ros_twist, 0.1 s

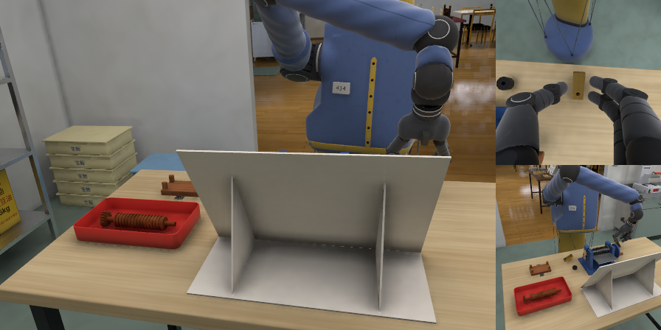R 546 243 67, -41 -9 -91, -21 98 0, 37, tips 0 -30 176, 15 29 178, -15 29 178. Camera 1589 312 492, -82 -43 -38, -44 89 -7

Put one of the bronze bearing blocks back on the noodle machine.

twist: {linear: {x: -0.031, y: -0.012, z: -0.076}, angular: {x: 0.00, y: 0.00, z: 0.00}}
gripper: {position: 0.036}
thumb: {thumb_x: 0.000, thumb_y: 0.000, thumb_z: 0.000}
index: {index_x: 0.000, index_y: 0.000, index_z: 0.000}
middle: {middle_x: 0.000, middle_y: 0.000, middle_z: 0.000}
